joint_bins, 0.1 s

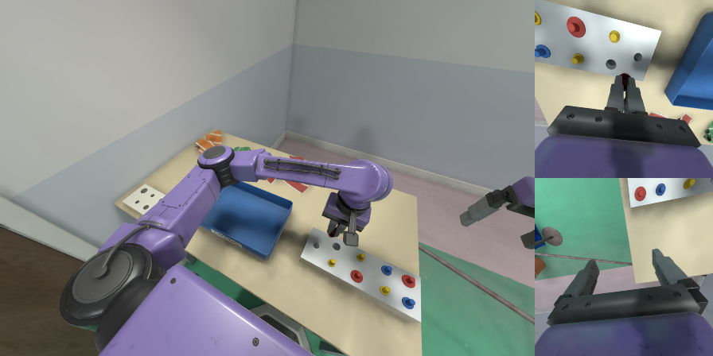R joints 152 47 34 97 -22 -101 59, 499 -312 1038, 0 0 -100, 0 100 0, 94. L joints 84 17 102 103 -49 -127 131, 410 -23 918, 0 1 -100, 0 100 1, 9. Torso joints 675. Base. Head 28 48. Camera 120 36 1390, 59 31 -74, 47 -88 0

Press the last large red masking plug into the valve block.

128 128 128 128 128 128 128 255 128 124 126 125 126 130 128 1 128 128 128 128 128 128
